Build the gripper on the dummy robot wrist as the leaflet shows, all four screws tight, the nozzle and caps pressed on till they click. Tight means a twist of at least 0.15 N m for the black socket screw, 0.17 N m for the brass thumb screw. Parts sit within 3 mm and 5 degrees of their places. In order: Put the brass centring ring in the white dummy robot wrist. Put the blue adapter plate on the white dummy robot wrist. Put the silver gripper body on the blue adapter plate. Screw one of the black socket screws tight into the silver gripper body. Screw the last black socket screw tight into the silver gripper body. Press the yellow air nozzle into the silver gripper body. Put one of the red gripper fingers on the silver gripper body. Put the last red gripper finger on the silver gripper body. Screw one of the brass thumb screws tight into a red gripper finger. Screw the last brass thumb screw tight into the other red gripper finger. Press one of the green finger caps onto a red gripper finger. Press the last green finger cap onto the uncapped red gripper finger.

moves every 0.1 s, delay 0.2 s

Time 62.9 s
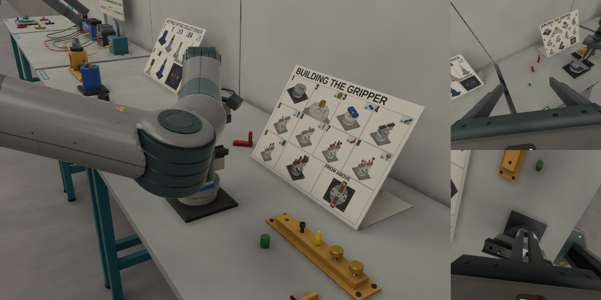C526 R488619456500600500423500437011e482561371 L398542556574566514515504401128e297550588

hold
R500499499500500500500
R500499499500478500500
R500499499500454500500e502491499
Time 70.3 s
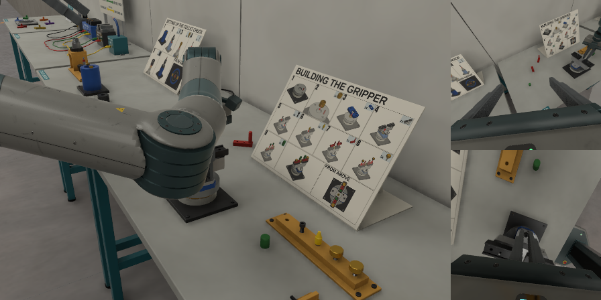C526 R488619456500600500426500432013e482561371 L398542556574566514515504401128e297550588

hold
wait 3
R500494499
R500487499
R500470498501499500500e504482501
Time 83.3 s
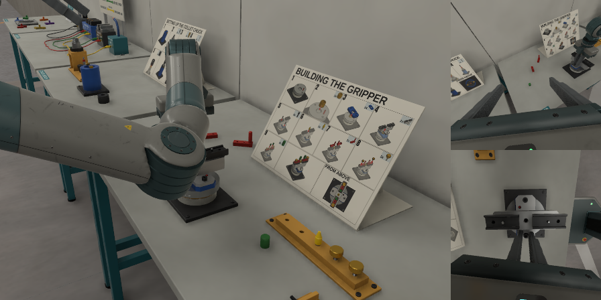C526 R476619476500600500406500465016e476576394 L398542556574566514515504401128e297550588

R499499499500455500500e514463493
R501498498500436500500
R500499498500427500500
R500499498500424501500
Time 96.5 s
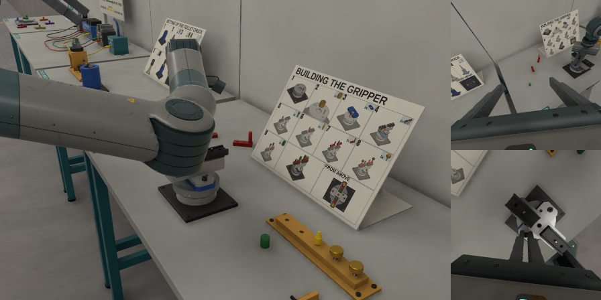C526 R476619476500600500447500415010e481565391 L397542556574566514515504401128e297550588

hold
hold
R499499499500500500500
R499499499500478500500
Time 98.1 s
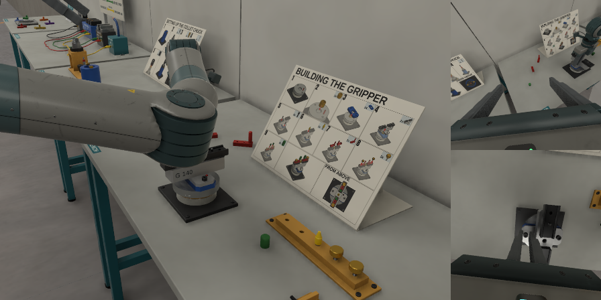C526 R476619476500600500555500416016e482560391 L398542556574566514515504401128e297550588

R499499498501423500500
R499499498500422500500
R500498499500422500500
R500499499500422500500
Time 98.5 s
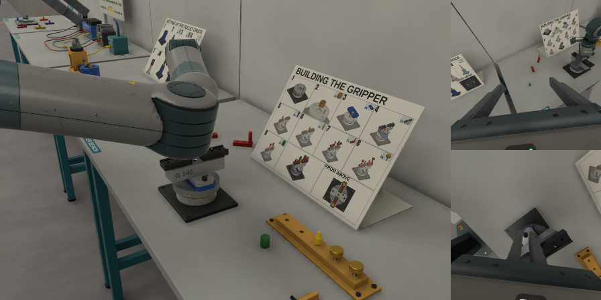C526 R476619476500600500599500484016e483556391 L398542556574566514515504401128e297550588

R500499499500423500500
R500499498500423500500
R500499499500423500500
R499499499500423500500
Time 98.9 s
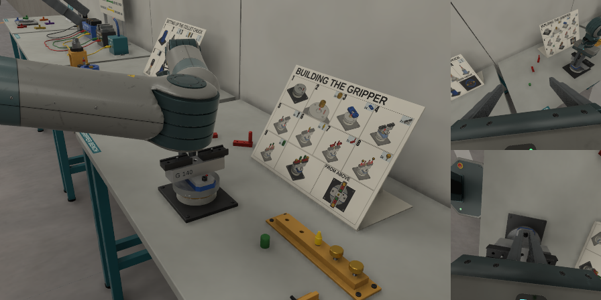C526 R476619476500600500577500563016e483554391 L398542556574566514515504401128e297550588

R499499499500423500500
R499499499500422500500
R500498499500422500500
R500499498500422500500
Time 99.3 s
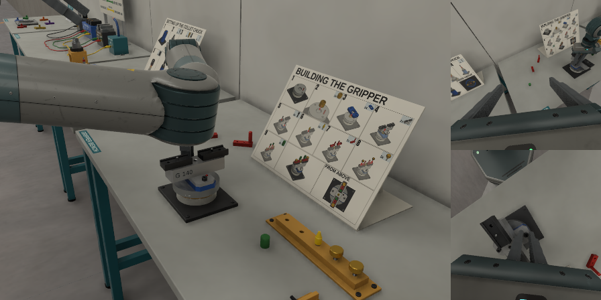C526 R476619476500600500506500600016e484551391 L398542556574566514515504401128e297550588

R500499498500423500500
R500499499500423500500
R499499499500427500500
R499499499500446500500
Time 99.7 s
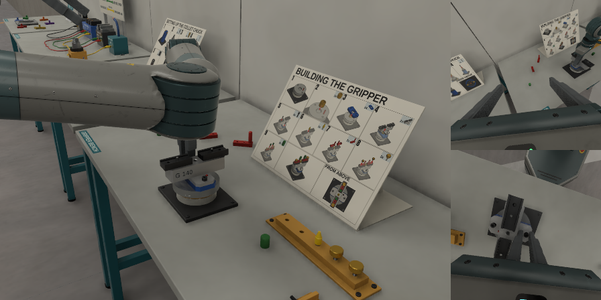C526 R476619476500600500429500571016e484549391 L397542556574566514515504401128e297550588

hold
hold
R500499499500496500484
hold
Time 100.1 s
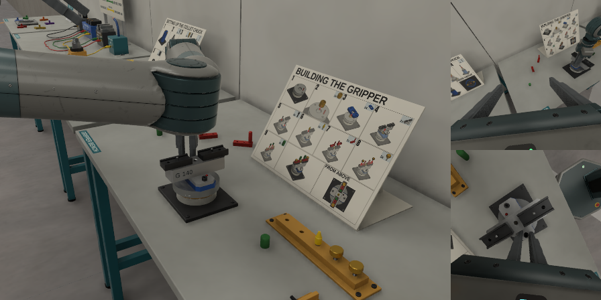C526 R476619476500600500401500513016e484547391 L398542556574566514515504401128e297550588

hold
hold
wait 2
R500500499500524500500e500499501
R500500499500547500500
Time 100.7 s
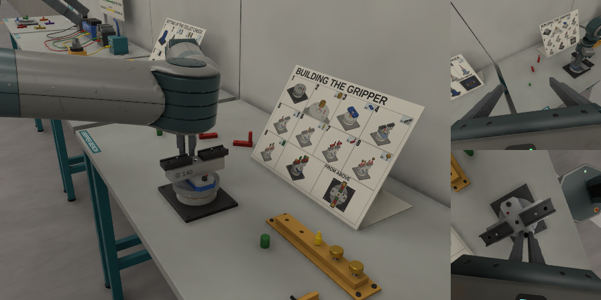C526 R476619476500600500400500510012e484547391 L397542556574566514515504401128e297550588

R500500499500567500500
R500500499500574500500
R501500499500577500500
R501500499500578500500
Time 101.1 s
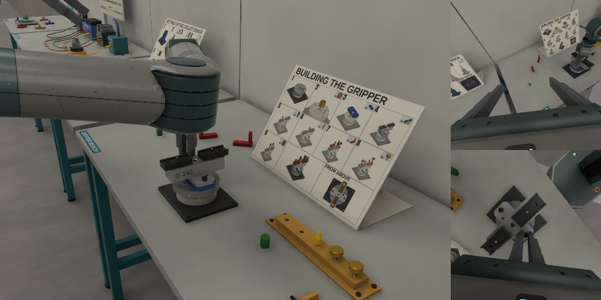C526 R476619476500600500411500545012e484547391 L397542556574566514515504401128e297550588

R501500499500578500500
R501500499500578499500
R501500499500578499500
R501500499500578499500
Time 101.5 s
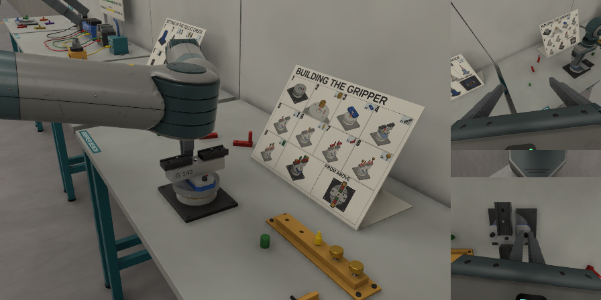C526 R476619476499600500472500596012e484550391 L397542556574566514515504401128e297550588

R501500498500578499500
R501500498500578500500
R501500498500578500500
R501500498500578500500
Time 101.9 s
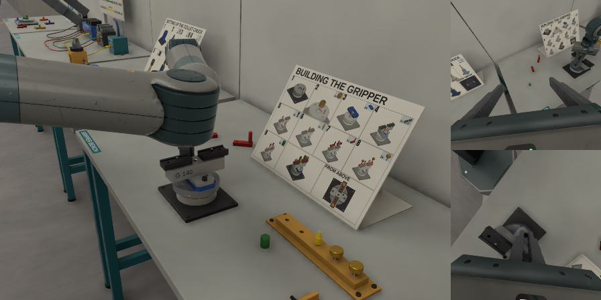C526 R476619476500600500553500585012e483552391 L397542556574566514515504401128e297550588

R501500498500578500500
R501500498500578500500
R500500498499578500500
R500500498499578500500e498508502
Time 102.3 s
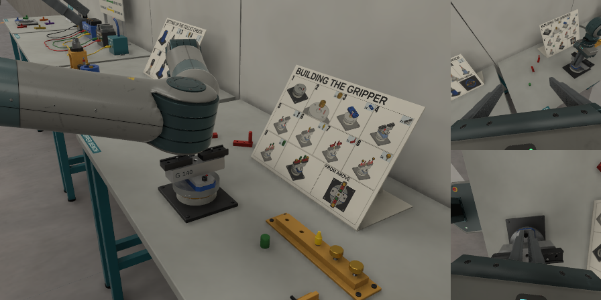C526 R476619476500600500598500518012e483555391 L397542556574566514515504401128e297550588

R500500498499578500500
R500500498500577500500
R500500498500577500500
R500500498500577500500
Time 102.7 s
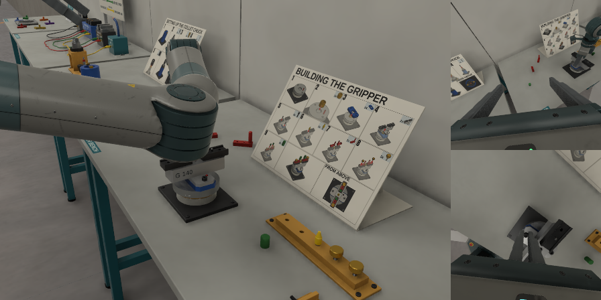C526 R476619476500600500579500438012e482558391 L398542556574566514515504401128e297550588

R500500498500577500500
R500500498500578500500
R500500498499578500500
R500500499499578500500
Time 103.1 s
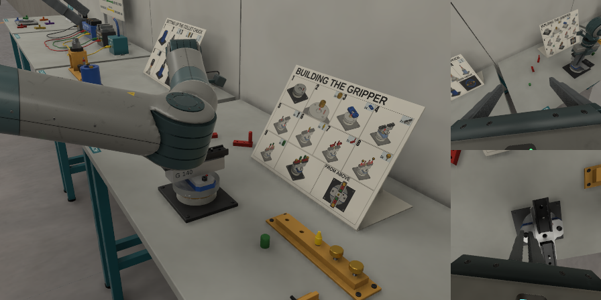C526 R476619476500600500507500400012e481562391 L397542556574566514515504401128e297550588

R500500499499577500500
R500500499500573500514
R500500499500553500504
R499500499500527500500
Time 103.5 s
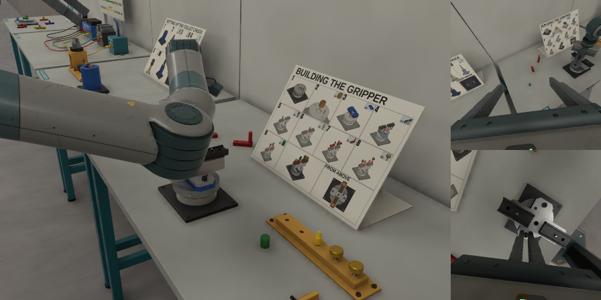C526 R476619476500600500431500428012e480566392 L397542556574566514515504401128e297550588

R499499499500490500500
R499499499500458500500
R500499499500437500500
R500499498500427500500
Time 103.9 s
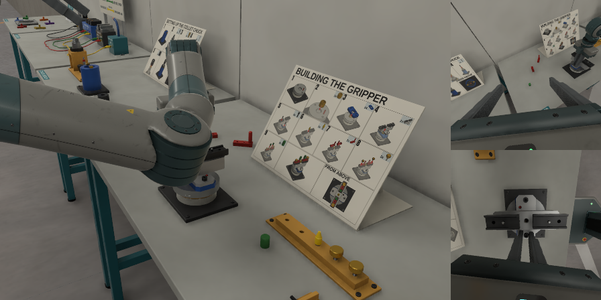C526 R476620476500600500408500462016e479569392 L398542556574566514515504401128e297550588

R500499498500424500500
R499499499501423500500
R499499499501422500500
R499499499501422500500
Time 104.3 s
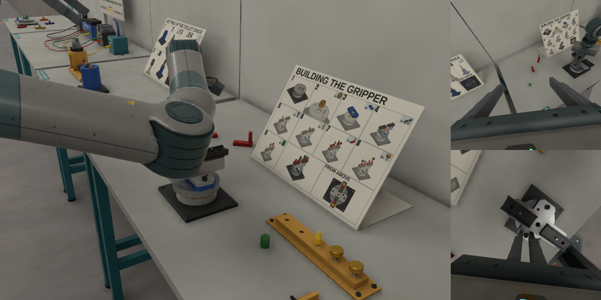C526 R476620476500600499455499411016e480565392 L398542556574566514516504401128e297550588

R499499499500422500500
R500499499500423500500
R500499499500423500500
R500499498500423500500
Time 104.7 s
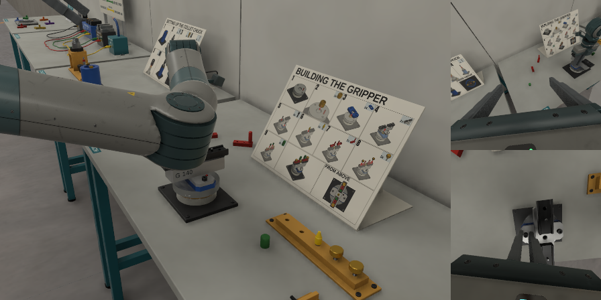C526 R476620476500600500537500407016e482561391 L398542556574566514515504401128e297550588

R500498498501423500500
R500499498501423500500
R500499499500423500500
R500499499500423500500
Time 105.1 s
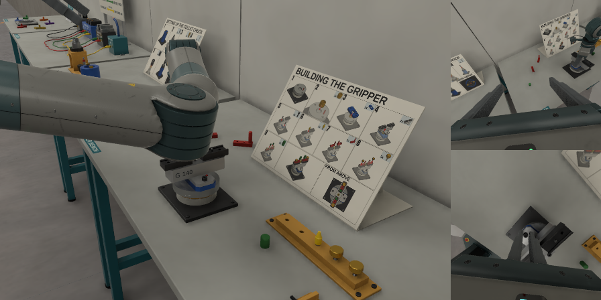C526 R476619476500600500593500465016e482557391 L398542556574566514515504401128e297550588

R499499499500422500500
R499499499500422501500
R499499499500422501500
R500499499500423500500
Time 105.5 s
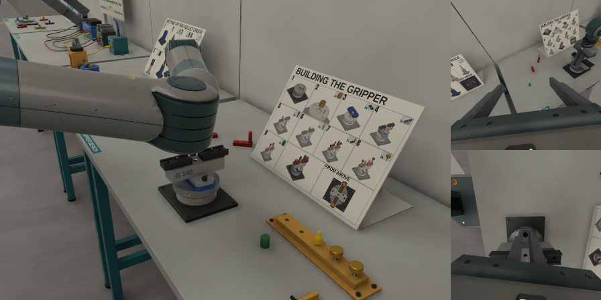C526 R476619476500600500589500545016e483554391 L398542556574566514515504401128e297550588

R500499499500423500500
R499499498500423500500
R499499499500423500500e501491502
R500499499500423500500
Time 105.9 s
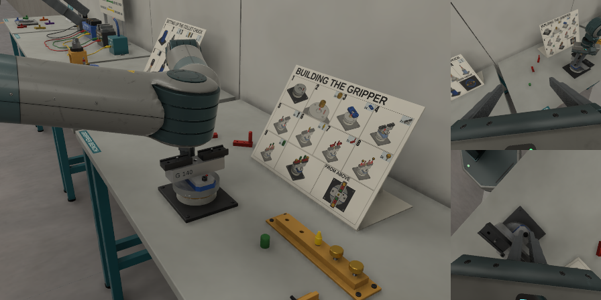C526 R476619476500600500526500597016e483552391 L398542556574566514515504401128e297550588

R500499499500422500500
R500499499500423500500
R499499499500425500500
R499499499500431500500
